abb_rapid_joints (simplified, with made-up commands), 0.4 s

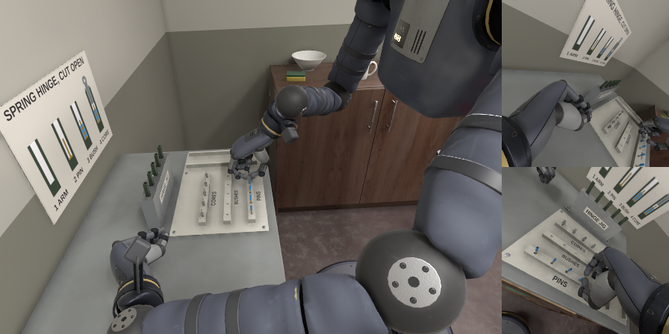R joints 9 19 -47 120 -9 -89 51, 415 -68 25, 0 0 -100, 100 -3 0, 0, tips 18 35 106, 19 56 108, 6 44 73, -10 40 65, -21 39 59. L joints 44 30 -51 46 135 -63 -26, 592 139 68, -37 -86 -34, -92 40 0, 0, tips 14 -39 123, 22 -48 125, 4 -49 125, -12 -51 122, -28 -53 110. Torso joints 790. Base. Camera 436 547 499, -4 -81 -58, -100 7 -3
T_ROB_R: MoveAbsJ [9.0,18.7,-46.9,120.2,-9.3,-88.8,50.7], v10, fine, tool0;
T_ROB_R: g_MoveTo 0.0;
T_ROB_R: Set_thumb [17.6,35.5,106.1];
T_ROB_R: Set_index [18.6,56.0,107.7];
T_ROB_R: Set_middle [6.2,43.5,72.7];
T_ROB_R: Set_ring [-9.6,40.0,64.8];
T_ROB_R: Set_little [-21.3,39.0,58.7];
T_ROB_L: MoveAbsJ [43.7,30.1,-50.9,45.8,135.3,-63.3,-26.0], v10, fine, tool0;
T_ROB_L: g_MoveTo 0.0;
T_ROB_L: Set_thumb [13.7,-39.3,122.9];
T_ROB_L: Set_index [21.5,-48.2,124.9];
T_ROB_L: Set_middle [3.8,-49.0,124.5];
T_ROB_L: Set_ring [-12.3,-50.9,121.8];
T_ROB_L: Set_little [-27.6,-53.1,109.6];
Set_torso [790.1];
Set_base [0.0,0.0,0.0];

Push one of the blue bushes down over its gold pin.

T_ROB_R: MoveAbsJ [8.9,18.7,-46.8,120.8,-9.2,-89.3,50.5], v10, fine, tool0;
T_ROB_R: g_MoveTo 2.1;
T_ROB_R: Set_index [18.4,58.5,107.7];
T_ROB_R: Set_middle [5.8,43.5,73.6];
T_ROB_R: Set_ring [-9.6,40.1,65.8];
T_ROB_R: Set_little [-20.7,39.1,58.8];
T_ROB_L: MoveAbsJ [43.7,30.1,-50.9,45.7,135.3,-63.3,-26.1], v10, fine, tool0;
T_ROB_L: Set_thumb [14.3,-42.2,122.8];
T_ROB_L: Set_index [22.3,-50.6,124.8];
T_ROB_L: Set_middle [3.9,-49.3,123.9];
T_ROB_L: Set_ring [-12.3,-51.2,121.7];
T_ROB_L: Set_little [-27.5,-53.5,109.6];
Set_base [0.1,0.0,0.0];
